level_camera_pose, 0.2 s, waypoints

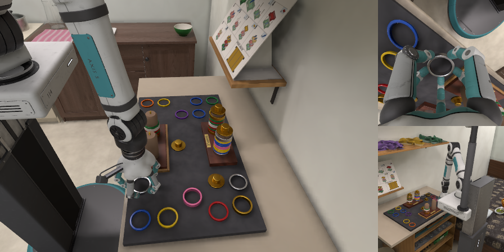R -133 588 378, 0 100 0, 21 0 98, 54, tips 0 -35 146, 33 -11 146, 20 28 146, -21 29 146, -34 -12 146. Base. Camera 1464, 2 67 74, 100 -3 0
R467647345500600500521500598054t500500500i500500500m500500500r500500500l500500500 B500500500

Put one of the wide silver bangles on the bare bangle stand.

R467638348500600500520500598040t500504499i495502499m496496498r504495498l505502498
